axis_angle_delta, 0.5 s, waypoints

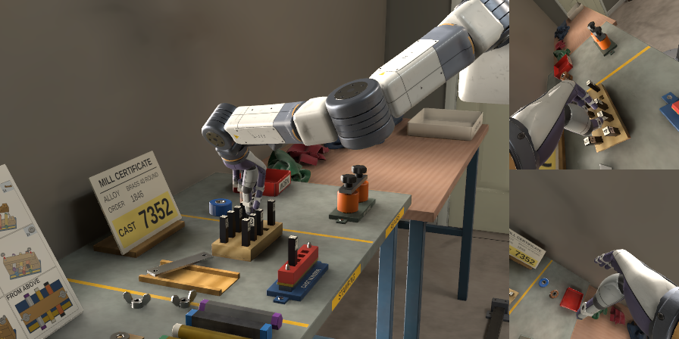R 625 8 1422, 0 0 -100, 100 0 0, 96, tips 15 -12 123, 21 106 124, 4 106 125, -13 107 122, -28 104 102. L 514 295 956, 0 0 -100, -1 100 0, 9, tips 15 -30 124, 15 -64 126, 7 -44 74, -10 -40 66, -22 -39 59. Camera -110 1696 1460, 39 -88 -27, -91 -40 0

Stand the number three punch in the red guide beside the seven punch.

right position: 0.0 0.0 0.0
left position: 0.0 0.0 -2.2; rotation: 0.66 -0.68 -0.31 0.5; gripper: 0.9; thumb: 0.0 0.0 0.0; index: 0.0 0.0 0.0; middle: 0.0 0.0 0.0; ring: 0.0 -0.1 0.0; little: 0.0 0.0 0.0
